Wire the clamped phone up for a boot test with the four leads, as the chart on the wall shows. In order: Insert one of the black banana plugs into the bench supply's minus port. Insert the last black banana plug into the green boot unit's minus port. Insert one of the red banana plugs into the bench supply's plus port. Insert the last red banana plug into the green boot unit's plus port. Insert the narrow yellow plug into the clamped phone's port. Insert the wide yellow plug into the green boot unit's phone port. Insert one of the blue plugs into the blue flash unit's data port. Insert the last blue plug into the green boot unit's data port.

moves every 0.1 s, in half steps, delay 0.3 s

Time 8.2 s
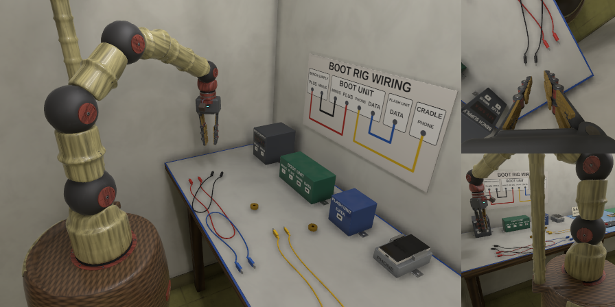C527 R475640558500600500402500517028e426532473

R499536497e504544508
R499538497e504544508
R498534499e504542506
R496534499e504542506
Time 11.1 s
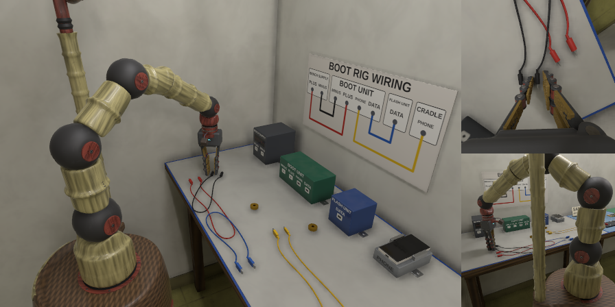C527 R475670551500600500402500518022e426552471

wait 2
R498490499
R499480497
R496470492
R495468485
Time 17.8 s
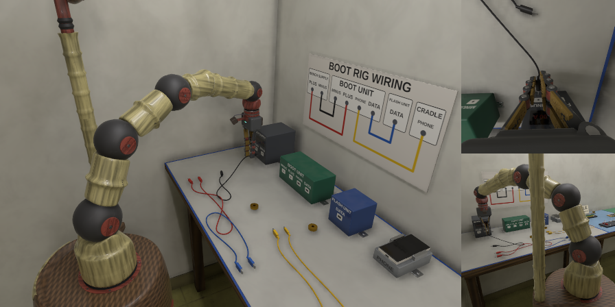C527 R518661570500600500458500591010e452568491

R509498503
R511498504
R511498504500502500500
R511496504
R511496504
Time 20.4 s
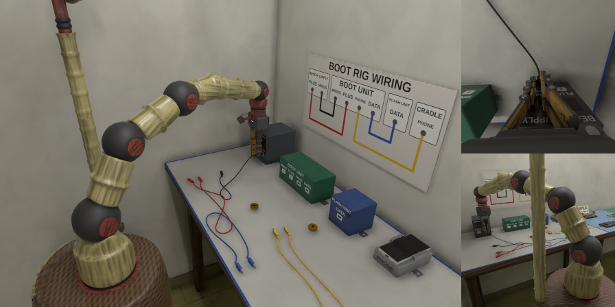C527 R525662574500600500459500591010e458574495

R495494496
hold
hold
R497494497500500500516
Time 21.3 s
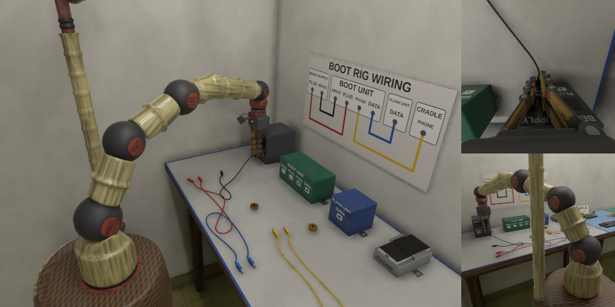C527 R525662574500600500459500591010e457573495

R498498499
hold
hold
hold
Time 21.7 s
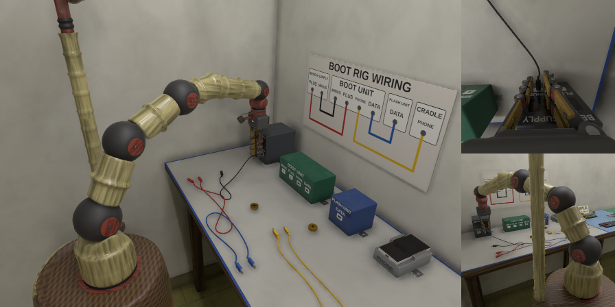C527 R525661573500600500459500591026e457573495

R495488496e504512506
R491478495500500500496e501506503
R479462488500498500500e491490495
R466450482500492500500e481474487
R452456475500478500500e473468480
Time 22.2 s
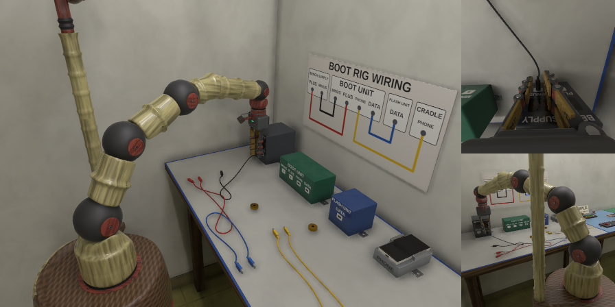C527 R525661573500600500459500591026e457573494

R442472471500464500500
R438490470500454500500
R438496470500448500500
R437500468499446502500
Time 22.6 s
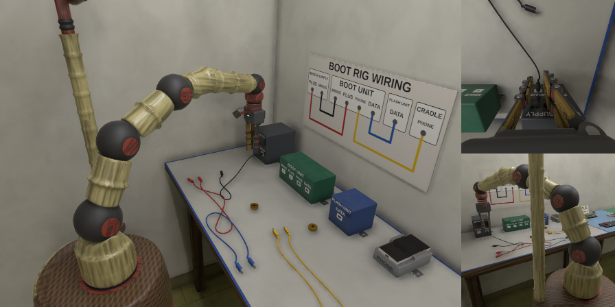C527 R518653570500600501450499586022e450564489

R437498469499444502500
R438498470500444500500
R439500468500446500500
R439504468500450500500
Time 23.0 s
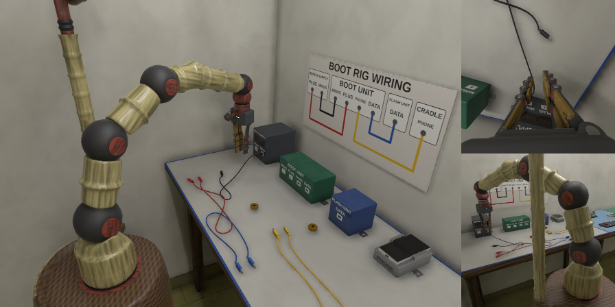C527 R505653564500600501422499562022e441557482

R442510471498456499500
R453518477498468499500
R464524481499482502500
R479522488
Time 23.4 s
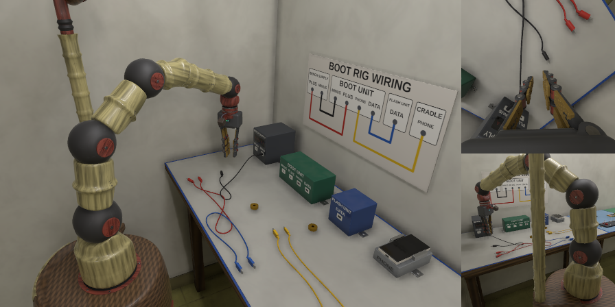C527 R493654558500600501404500529022e433552475

R489514494
R496504499500500500500
hold
hold
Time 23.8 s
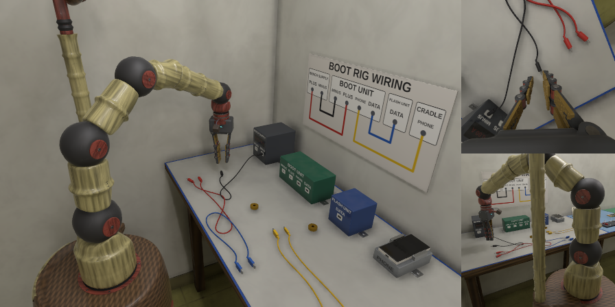C527 R487659555500600500402500518022e431552474

hold
R497502490500490500500
R496508482500480500500
R495518471500466500500
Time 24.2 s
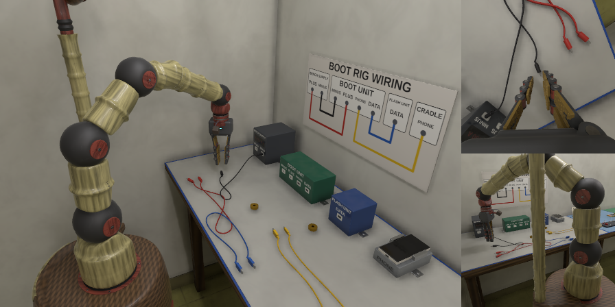C527 R487660555500600500402500518022e431552474

R495524466500460500500
R493530470500464500500
R495530479500474500500
R498528489501486498500
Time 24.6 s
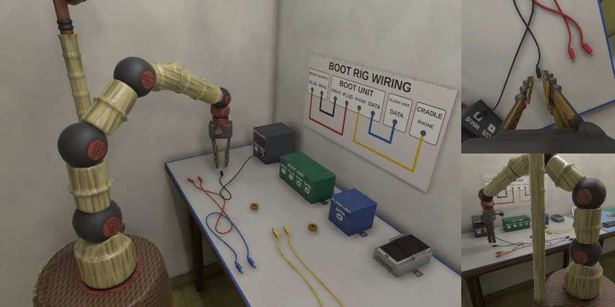C527 R486663551499600500400499501022e431552472

R498526495
R498516499
R498508499
hold
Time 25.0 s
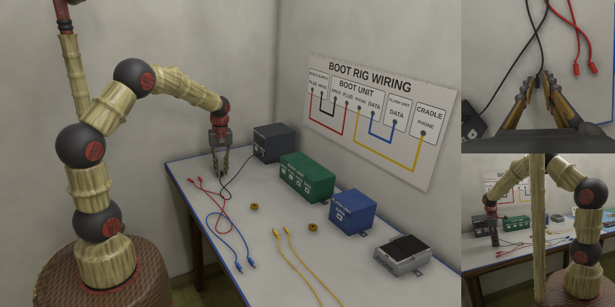C527 R486669548500600500401500485022e431552471

R499500497500500500478
hold
hold
hold
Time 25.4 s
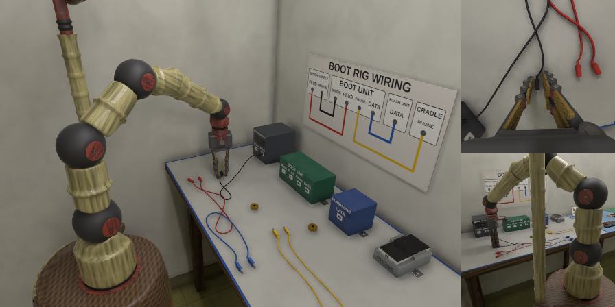C527 R486671548500600500401500485022e431553472

hold
hold
hold
hold
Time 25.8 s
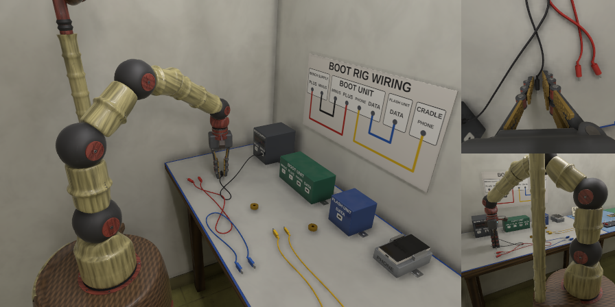C527 R486671548500600500401500485013e431553472

hold
hold
hold
hold
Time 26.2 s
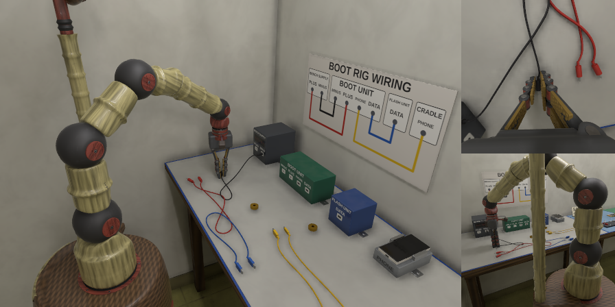C527 R486671548500600500401500485010e431553472

R499490497
R499478497
R506456494
R515440488500504500500
R527436482500512500500
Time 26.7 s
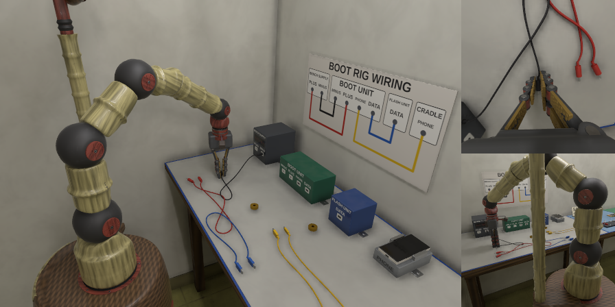C527 R486670548500600500401500485010e431553471

R537446479500524500500
R545466475500538500500
R548482472500548500500
R550492471500554500500
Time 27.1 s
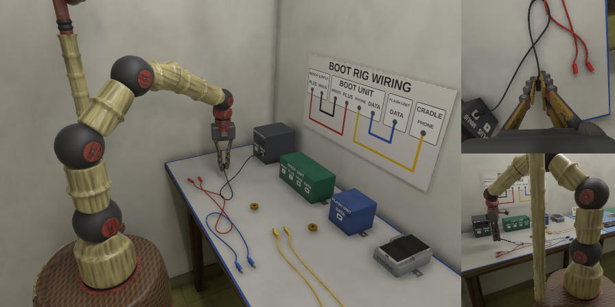C527 R491659545500600501400500493010e431550468

R550492471500556500500
R551494469498556499500
R551492469498556499500
R553492470501558498500
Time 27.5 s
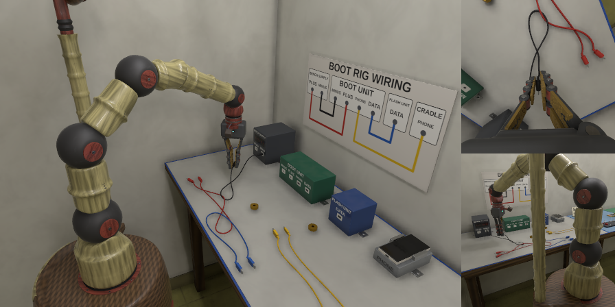C527 R502657539499600501404499529010e435550467

R555492468501558498500
R556492467500556500500
R555494468498554499500
R556498473498552499500
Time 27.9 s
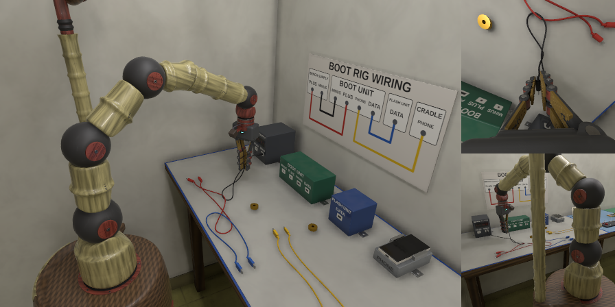C527 R513656533500600501424499565010e440551466

R555504481501544498500
R555516494501530498500
R553524506501516498500
R546524514
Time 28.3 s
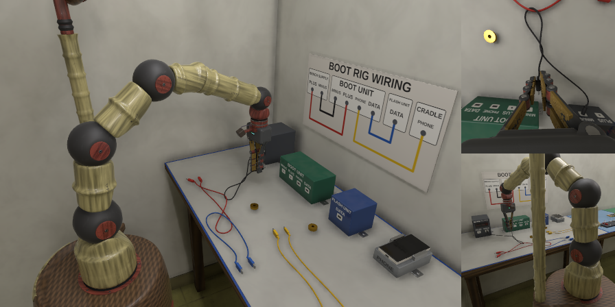C527 R525656528499600501452499588010e447553466

R537516515501502498500
R526504511
R514496507
R506494502
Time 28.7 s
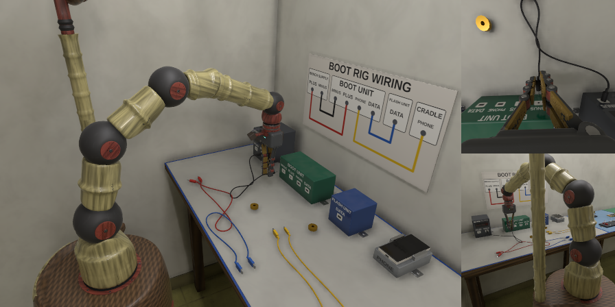C527 R534661530499600500459499591010e453558469

Re508522507
hold
hold
hold
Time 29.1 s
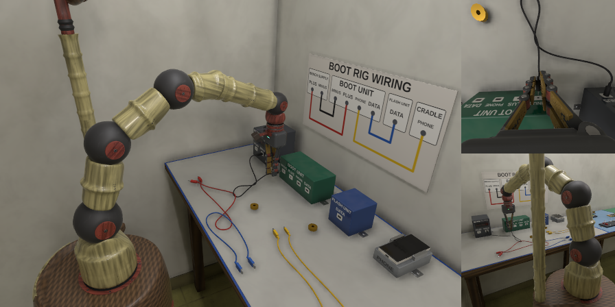C527 R537661532500600501459499591010e456560471

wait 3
R499496497500500500500
hold
R501496498
R502496501
R508496503
R509496503
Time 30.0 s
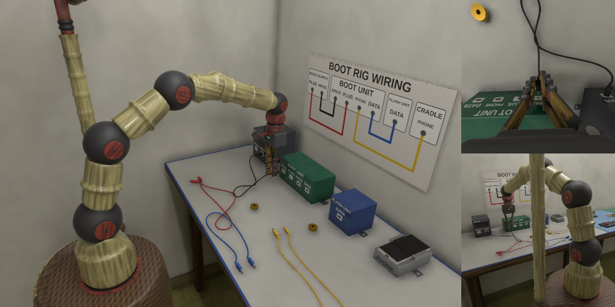C527 R537661532500600501459499591010e456561471

R512498502
R510498501
R508496501
R506494502
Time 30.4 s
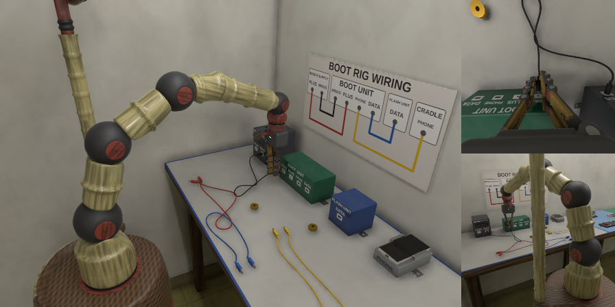C527 R539662533500600500459499591010e458562472

hold
hold
hold
R506496502
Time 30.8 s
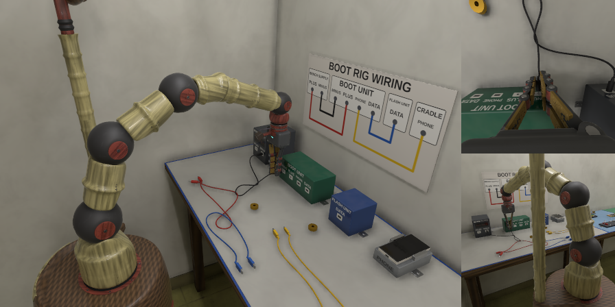C527 R541662533499600500459499591010e459563473

R511494504
R513494505501500496500
R515494505502500494500
R517494506
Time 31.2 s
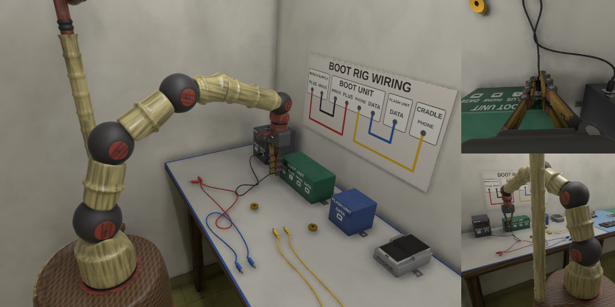C527 R541662533499600500459500591010e460563473

R518492508504500495500
R515492505
hold
hold
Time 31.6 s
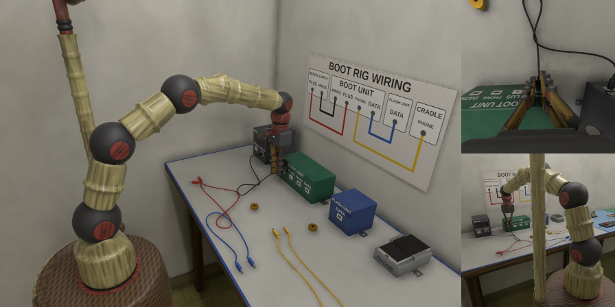C527 R543662534500600500459500591010e461565474

hold
R506494502501500496500
R500494500501500498500
R496496499
R495496496
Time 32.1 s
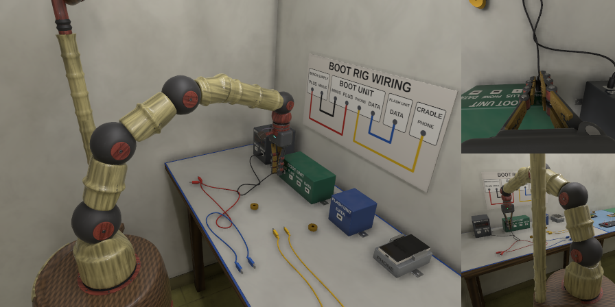C527 R543662534499600500459499591010e462565474

hold
hold
hold
R496496499500500500516
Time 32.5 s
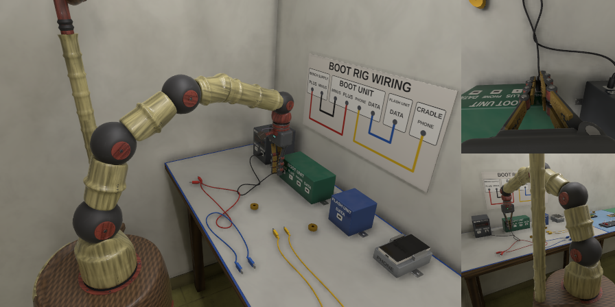C527 R543662534500600500459500591010e461564474

R498496499
hold
hold
hold
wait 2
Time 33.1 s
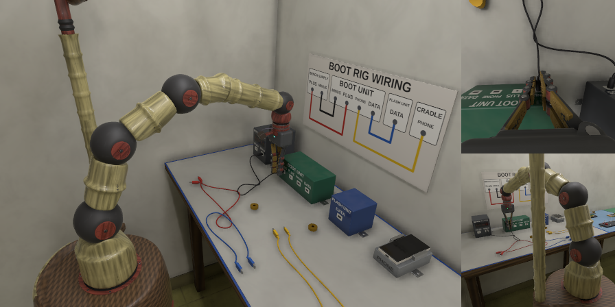C527 R543662534500600500459500591010e460564474

hold
R499496497
hold
hold
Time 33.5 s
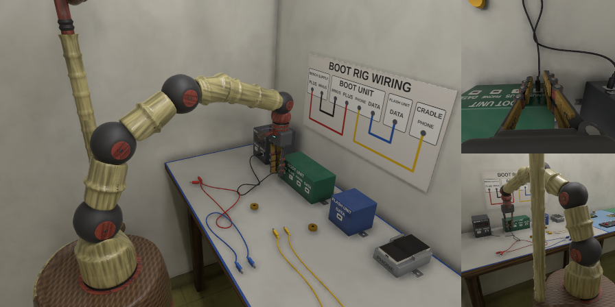C527 R543662534500600500459500591026e460564474

R495486496
R489476494500500500496
R476460490500496500500
R462452487500488500500
R449456489500474500500
R437472493500460500500
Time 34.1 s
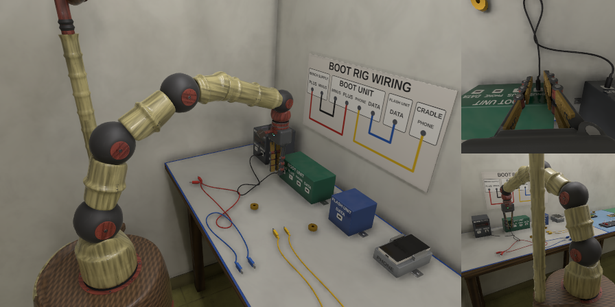C527 R542659533500600500459500591026e460563473

R433488498500448500500
R432494500500444500500
R434496500499442502500
R432498500499440502500
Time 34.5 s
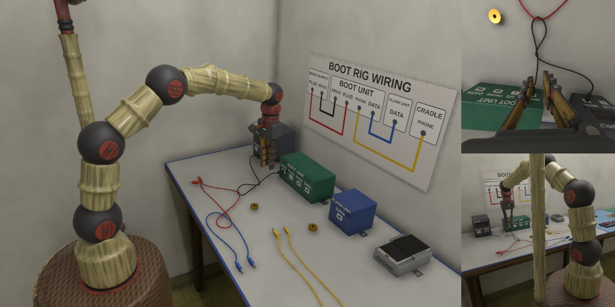C527 R531653532500600501440500580022e452556469

R434498500500440500500
R432498502500440500500
R432496502500440500500
R432496500499440502500
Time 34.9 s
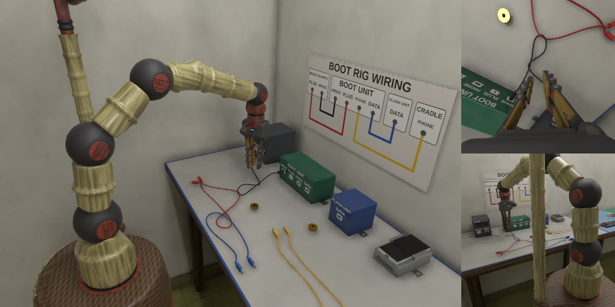C527 R516653532500600500410500544022e441551465

R433498498499442502500
R432498500499442502500
R434498502502440501500
R432496502502440501500
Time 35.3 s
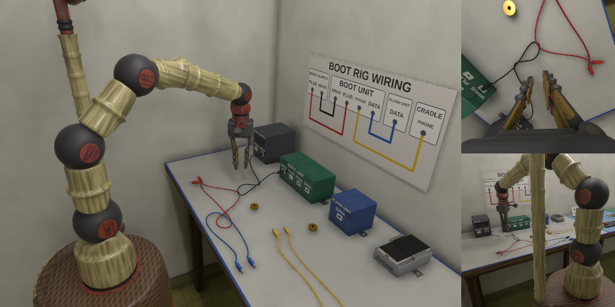C527 R502653533500600500400500503022e433548462

R432498500500440500500
R432498500500440500500
R432498500499440502500
R434496500499442502500
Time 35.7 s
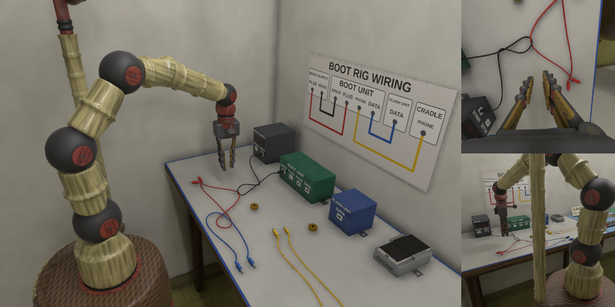C527 R489653533500600501408501461022e425545458

R434496500500442500500
R432498500500440500500
R432498500500440500500
R432498500499442502500
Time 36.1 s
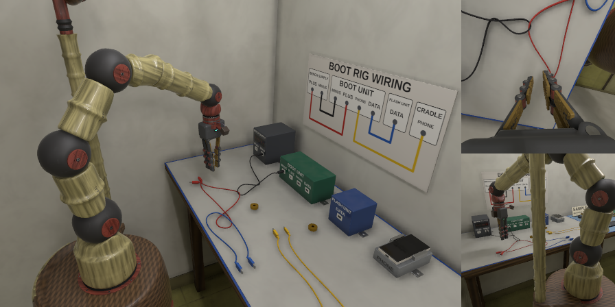C527 R477653534500600500428500431022e420544455

R434502500501446503500
R436508501501450503500
R445518500500464500500
R458524500500478500500
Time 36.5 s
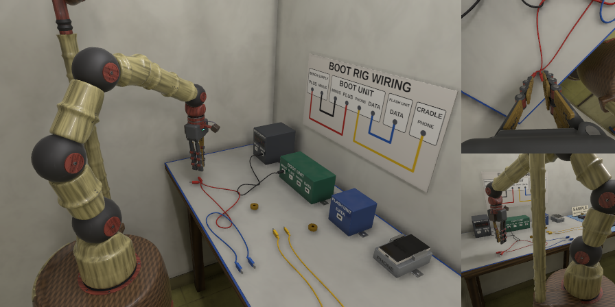C527 R463653534500600500463500407022e415542451

R475522498
R490512499
R494504498
hold
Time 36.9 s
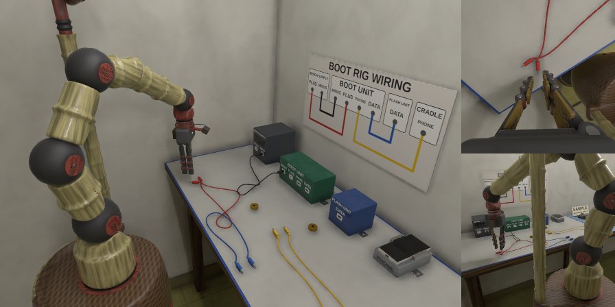C527 R453658534500600500485500401022e411542450

hold
hold
R506508496
R515520495500502500500
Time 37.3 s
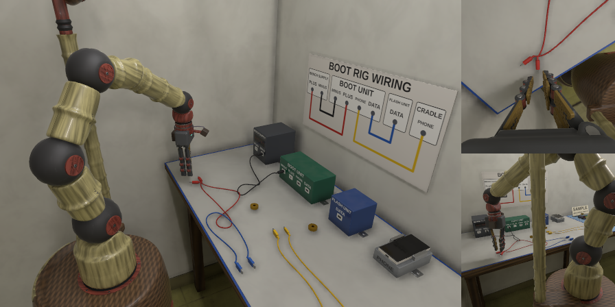C527 R453659534500600501485501401022e411542450

R519534494500504500500
R521538495
R515536495500502500500
R508528496
R508516496
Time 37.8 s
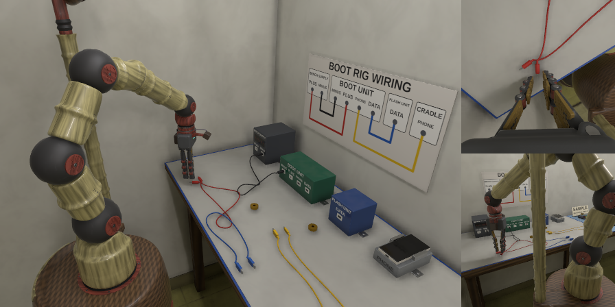C527 R456665534500600500483500401022e414544453

R512508496
R517500495
R515498495
R512496496
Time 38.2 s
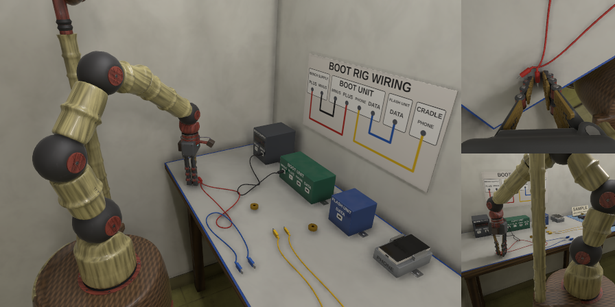C527 R458670533499600500483500401022e415545455

R508496496
hold
hold
hold
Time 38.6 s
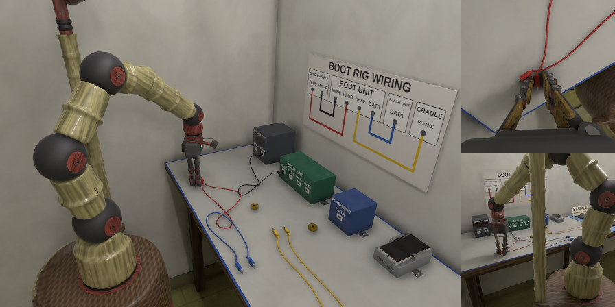C527 R461671533499600500483500401022e417545456

hold
hold
R503498499
R505498498
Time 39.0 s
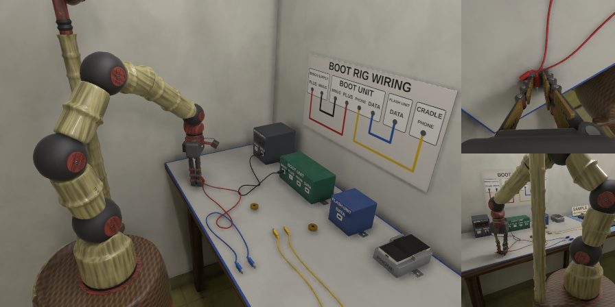C527 R462671532500600500483500401022e417545456

R507496498
R509496499
R507496498500502500500
R505498498
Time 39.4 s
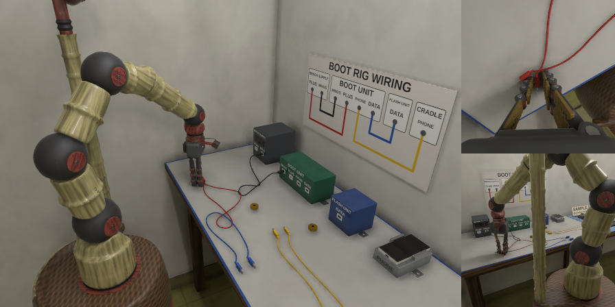C527 R463671532500600500483500401022e417546456

hold
R501496498
R499496497
Re496516494
